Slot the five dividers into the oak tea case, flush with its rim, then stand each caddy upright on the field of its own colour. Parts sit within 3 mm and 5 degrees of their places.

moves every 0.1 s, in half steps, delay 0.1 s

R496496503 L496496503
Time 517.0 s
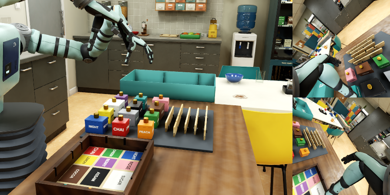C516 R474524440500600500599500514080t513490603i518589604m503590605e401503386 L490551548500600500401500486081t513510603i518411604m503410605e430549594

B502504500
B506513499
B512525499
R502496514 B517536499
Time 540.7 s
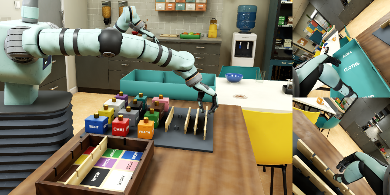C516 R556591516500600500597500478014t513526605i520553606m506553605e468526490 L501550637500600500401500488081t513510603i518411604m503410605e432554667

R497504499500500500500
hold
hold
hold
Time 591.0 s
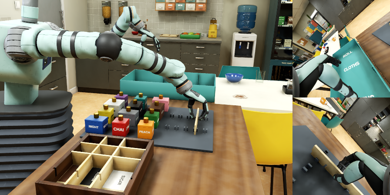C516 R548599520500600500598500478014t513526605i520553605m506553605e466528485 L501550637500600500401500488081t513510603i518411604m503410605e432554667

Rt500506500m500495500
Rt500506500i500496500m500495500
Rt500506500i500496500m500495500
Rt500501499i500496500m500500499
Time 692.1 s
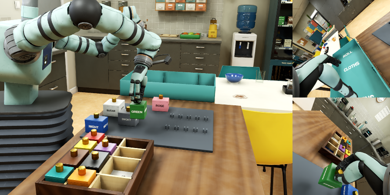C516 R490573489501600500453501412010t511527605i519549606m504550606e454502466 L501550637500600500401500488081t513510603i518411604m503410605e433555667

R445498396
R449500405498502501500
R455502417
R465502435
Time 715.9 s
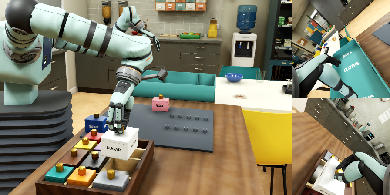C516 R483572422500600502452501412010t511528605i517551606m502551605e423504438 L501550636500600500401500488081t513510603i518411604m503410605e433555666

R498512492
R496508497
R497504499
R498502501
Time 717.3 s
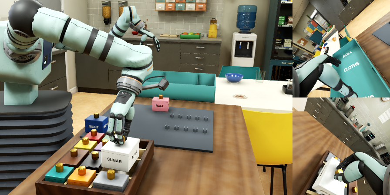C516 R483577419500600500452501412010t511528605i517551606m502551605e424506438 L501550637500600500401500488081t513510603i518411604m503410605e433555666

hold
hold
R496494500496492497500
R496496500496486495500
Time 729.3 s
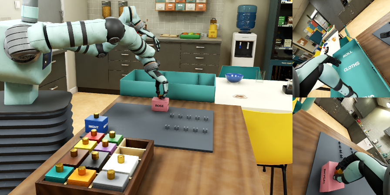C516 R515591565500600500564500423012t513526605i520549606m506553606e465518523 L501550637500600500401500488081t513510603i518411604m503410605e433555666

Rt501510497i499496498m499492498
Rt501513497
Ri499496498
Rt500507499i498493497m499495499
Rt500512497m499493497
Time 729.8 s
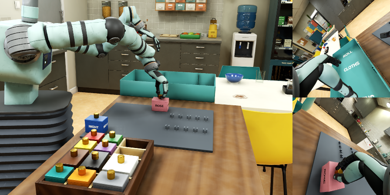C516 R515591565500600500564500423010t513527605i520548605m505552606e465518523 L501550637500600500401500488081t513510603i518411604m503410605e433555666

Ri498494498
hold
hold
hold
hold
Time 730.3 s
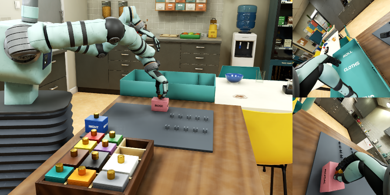C516 R515591565500600500564500423009t512527605i519547605m503551606e465518523 L501550637500600500401500488081t513510603i518411604m503410605e433555666

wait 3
R497470493e501492488
R494440483
R489428457
R481426427
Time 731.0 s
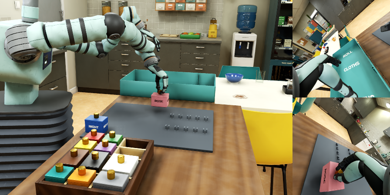C516 R514583563500600500564500423009t512527605i519547605m503551606e465514520 L501550637500600500401500488081t513510603i518411604m503410605e433555667

R477440403
R474458387500502500500
R474474378
R472486374
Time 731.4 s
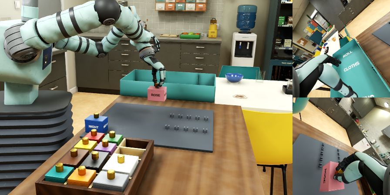C516 R509572541501600500564500423009t512527605i519547605m503551606e464501500 L501550637500600500401500488081t513510603i518411604m503410605e433555666

R471492372
R470494370498502501500
R470496369
R470498369499502503500
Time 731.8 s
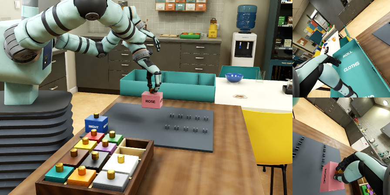C516 R504571513501600500563500423009t512527605i519547605m503551606e456496475 L501550637500600500401500488081t513510603i518411604m503410605e433555666

R470498370
R471496372498502501500
R470496375
R470498375498502501500
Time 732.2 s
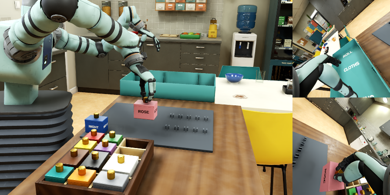C516 R498571485500600501563500422009t512527605i519547605m503551606e440497453 L501550637500600500401500488081t513510603i518411604m503410605e433555666

R470498379
R473500385
R474500393
R477502403498502501500
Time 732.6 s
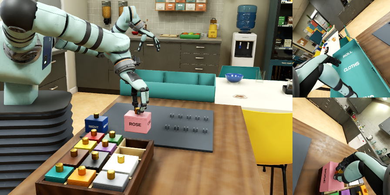C516 R492572458500600501562501422009t512527605i519547605m503551606e420503437 L501550637500600500401500488081t513510603i518411604m503410605e433555666

R480504423
R485504443
R489504461
R492504473
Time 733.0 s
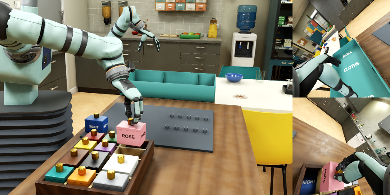C516 R488574442499600500562501421009t512527605i519547605m503551606e408508432 L501550637500600500401500488081t513510603i518411604m503410605e433555666

R494504483499502498500
R496504491
R496504497
R498502501
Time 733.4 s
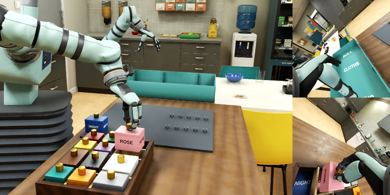C516 R488576438500600500561500421009t512527605i519547605m503551606e406509432 L501550637500600500401500488081t513510603i518411604m503410605e433555666

hold
hold
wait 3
R496496506
hold
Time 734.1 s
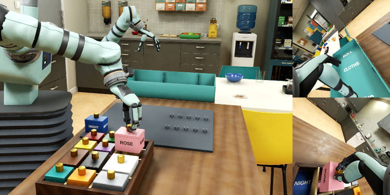C516 R488576438500600500561500421009t512527605i519547605m503551606e406508432 L501550637500600500401500488081t513510603i518411604m503410605e433555666

R497494504
hold
hold
hold
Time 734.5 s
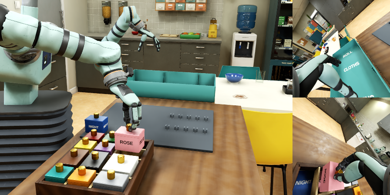C516 R488576439500600500561500421009t512527605i519547605m503551606e406508432 L501550637500600500401500488081t513510603i518411604m503410605e433555666

R497500499501494502500
R498504496501486502500
R498504496501486502500
R497506499
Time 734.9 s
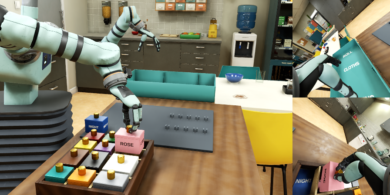C516 R488577438499600500566501425009t512527605i519547605m503551606e405509431 L501550637500600500401500488081t513510603i518411604m503410605e433555666

R498506501
R498506501
R498506501
R496508502
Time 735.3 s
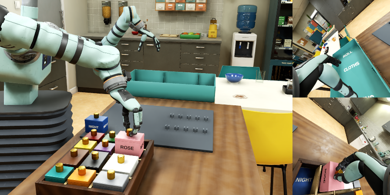C516 R488580438498600501567502426009t512527605i519547605m503551606e406509431 L501550637500600500401500488081t513510603i518411604m503410605e433555666

R496508502
R498506501
R498506501
R496506502
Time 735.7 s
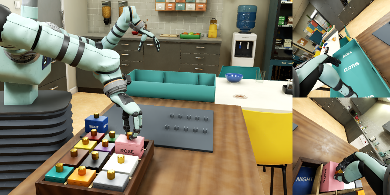C516 R488582438498600501567502426009t512527605i519547605m503551606e407509432 L501550637500600500401500488081t513510603i518411604m503410605e433555666

R496506502
R498506501
R499506503
R497506504
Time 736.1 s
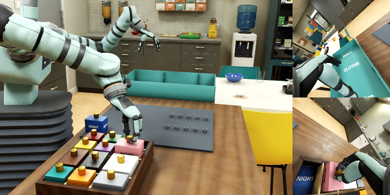C516 R488585438498600501567502426009t512527605i519547605m503551606e408509432 L501550637500600500401500488081t513510603i518411604m503410605e433555666

R496508502
R498508501
R498506501
R496506502
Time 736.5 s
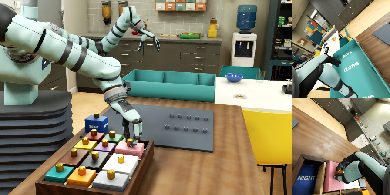C516 R488587438498600501567502426009t512527605i519547605m503551606e409509432 L501550637500600500401500488081t513510603i518411604m503410605e433555666

R496506502
R498506501
R498504501
hold
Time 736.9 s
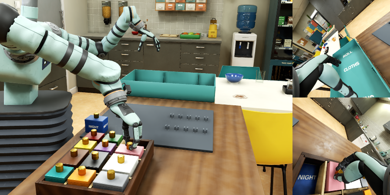C516 R488589438498600501567502426009t512527605i519547605m503551606e410509432 L501550637500600500401500488081t513510603i518411604m503410605e433555666

R496498502
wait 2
Rt501506498i499497499m500496498
R498496501t500501500i500499500m500499500
R498494501t500499500i500501500m500501500
R498490501t500499500i500502500m500502500
R497470504t500498500i500502500m500502500
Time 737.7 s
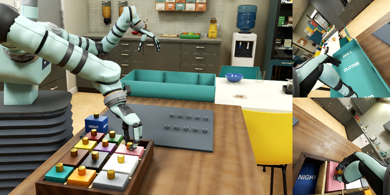C516 R488589438498600501567502426011t512526605i519548605m503552606e410509432 L501550637500600500401500488081t513510603i518411604m503410605e433555666

R494448511500504500500t500498500i500503500m500503500
R475454545500524500500t500493500i500508500m500507500
R455470583499544498500t501489499i500514500m501512499
R445484605499556498500t501491499i501512500m502509499
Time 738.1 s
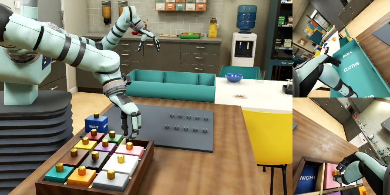C516 R485582442498600501561502421018t512523605i519552605m503556606e408508432 L501550636500600500401500488081t513510603i518411604m503410605e433555666

R442490613500560500500m502504500
R441494614501562502500
R439498615501562502500
R438500613498562501500
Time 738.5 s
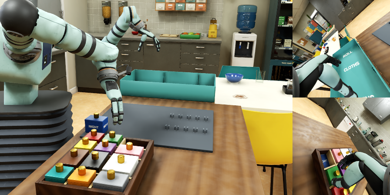C516 R473580465500600501522501402037t513515604i520564605m505564606e422505438 L501550637500600500401500488081t513510603i518411604m503410605e433555666

R441500609498560501500
R446502598501552502500
R453504584501546502500
R464504565501536502500
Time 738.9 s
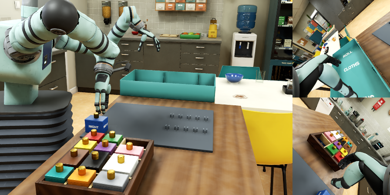C516 R461580488501600500479500402037t513514604i520564605m505564606e442505451 L501550637500600500401500488081t513510603i518411604m503410605e433555666

R472506548503528501500
R480506533503520501500
R486506522501512502500
R490506516500508500500
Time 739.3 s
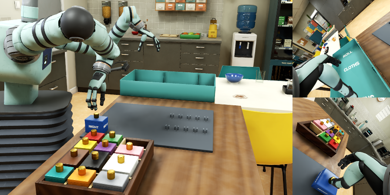C516 R455582500500600500458500409037t513514604i520564605m505564606e450510457 L501550637500600500401500488081t513510603i518411604m503410605e433555666

R493506510500506500500
R495506504
R496504502
hold
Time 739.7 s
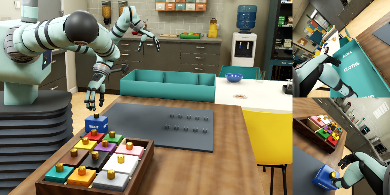C516 R454583502500600499454499411037t513514604i520564605m505564606e452513459 L501550637500600500401500488081t513510603i518411604m503410605e433555666

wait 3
R499498498
R499500498
hold
R497498499
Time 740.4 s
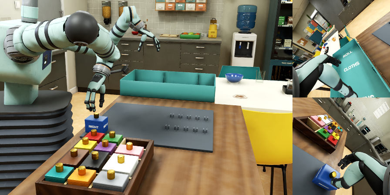C516 R454584502500600500454500411037t513514604i520564605m505564606e452513459 L501550637500600500401500488081t513510603i518411604m503410605e433555666

hold
hold
R496506502t500503500i500497500m500496500
R495516503t500506500i500495500m500494500
R495524503i500495500m500494500
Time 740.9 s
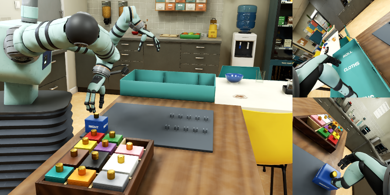C516 R454586502500600500454500411034t513515604i520562605m505562606e452514459 L501550637500600500401500488081t513510603i518411604m503410605e433555666

R496528502t500505500i500495500m500494500
R497522499t500504500i500495500m500494500
R497514499t500504500i500495500m500494499
Rt500504500i500495500m500494499
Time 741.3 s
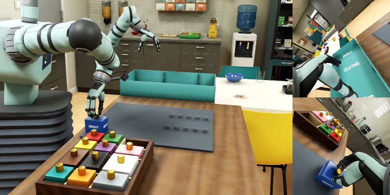C516 R453591502500600499454500411021t513521604i520556605m505555606e454518460 L501550637500600500401500488081t513510603i518411604m503410605e433555666

Rt500504500i500495500m500494500
Rt500504500i500495500m500501500
Rt500505500i500494500m500502500
Rt500505500i498497500m499495499
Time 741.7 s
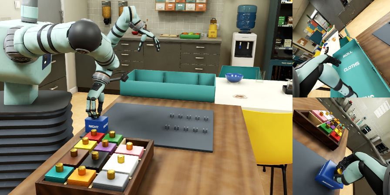C516 R453592502500600499454500411014t513525605i520552606m505551605e454518460 L501550637500600500401500488081t513510603i518411604m503410605e433555666

Rt499510498i498493498m499493497
Rt499512497m499493497
Rt499513497m499493497
Ri499495498m499493496
hold
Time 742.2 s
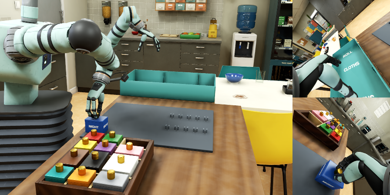C516 R453592502500600499454500411010t512527605i520551606m504549605e454518460 L501550637500600500401500488081t513510603i518411604m503410605e433555666

hold
hold
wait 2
R497470499
R500440496
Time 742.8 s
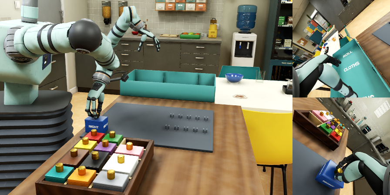C516 R453591502500600500454500411009t512528605i520552606m502548604e454518460 L501550637500600500401500488081t513510603i518411604m503410605e433555666

R508416485
R520402471500498500500
R535414448
R553436424500496500500
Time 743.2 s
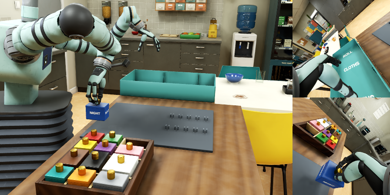C516 R456575499500600500454500411009t511528605i520552606m502548604e447506456 L501550637500600500401500488081t513510603i518411604m503410605e433555666

R565464408498494501500
R572484398497494499500
R574496395497494499500
R573500397497494499500
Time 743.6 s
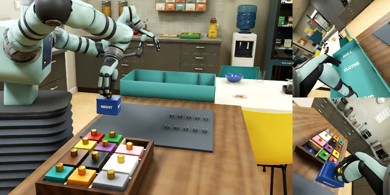C516 R470566480500600501457501410009t511528605i520552606m502548604e436499448 L501550637500600500401500488081t513510603i518411604m503410605e433555666

R568504404
R560510415496496497500
R543518436496496497500
R529524458496496497500
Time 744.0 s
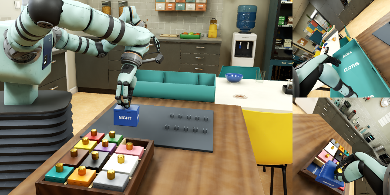C516 R485568459499600501460500408009t511528605i520552606m502548603e434501446 L501550637500600500401500488081t513510603i518411604m503410605e433555666

R517526475
R507522488
R503516496
R500510500
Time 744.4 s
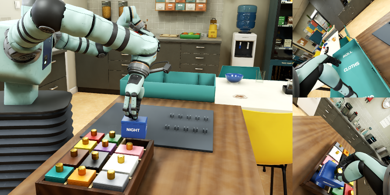C516 R490574453500600500461500408009t511528605i520552606m502548603e435504446 L501550637500600500401500488081t513510603i518411604m503410605e433555666

R498506501
R496504502
hold
hold
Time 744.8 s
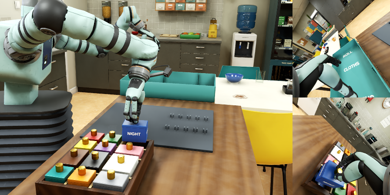C516 R490576453500600499462500408009t511528605i520552606m502548603e436505446 L501550637500600500401500488081t513510603i518411604m503410605e433555666

hold
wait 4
R497500499502512499500
R497506499504524498500
R498512501504518498500
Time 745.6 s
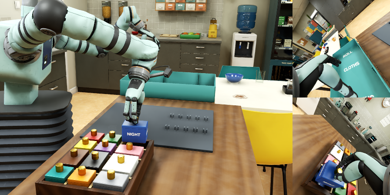C516 R490577452500600500458500409009t511528605i520552606m502548603e437505446 L501550637500600500401500488081t513510603i518411604m503410605e433555666

R498516501
R498520501
R496522502
R496522502
